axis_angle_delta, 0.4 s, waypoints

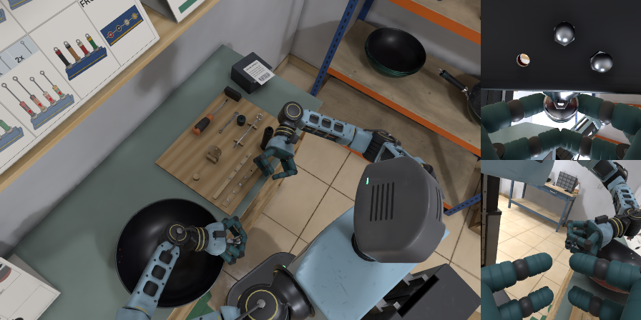R 335 -40 175, -59 79 -15, 72 61 35, 13, tips 19 -15 110, 19 15 109, -19 14 109, -19 -15 109. L 249 113 111, -43 -79 -44, 89 -46 -2, 20, tips 19 18 107, 19 -18 108, -19 -5 107, -19 5 106. Base. Camera 105 348 1090, 32 -34 -88, -60 -80 9

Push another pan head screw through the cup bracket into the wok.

right position: 1.5 -1.2 -3.5; rotation: -0.95 -0.26 0.18 27.0; gripper: 1.4; thumb: 0.0 0.0 -0.1; index: 0.0 0.0 0.0; middle: 0.0 0.0 0.0; ring: 0.0 0.0 0.1
left position: 0.0 0.0 0.0; gripper: 0.6; thumb: 0.0 -1.1 -0.9; index: 0.0 1.8 -1.4; middle: 0.0 1.4 -1.2; ring: 0.0 -1.4 -1.2
base: 0.0 0.0 0.0
